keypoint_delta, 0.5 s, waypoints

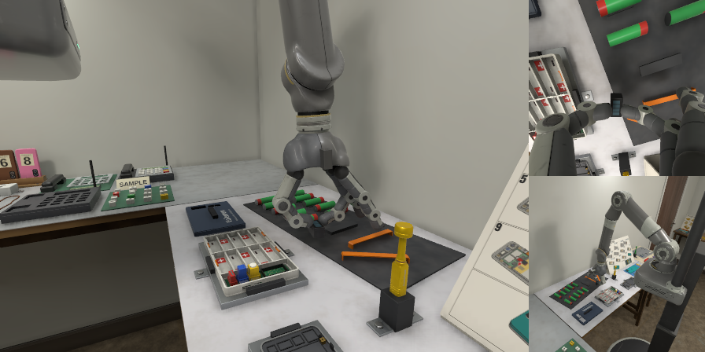R 93 216 492, 5 100 1, 99 -5 16, 13, tips 0 -20 158, 30 105 171, 0 16 160, -30 106 171. Camera 270, -1 24 97, 100 3 0

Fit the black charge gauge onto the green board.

R436500428514500510477501470t500503498i500496503m500495498r500494503
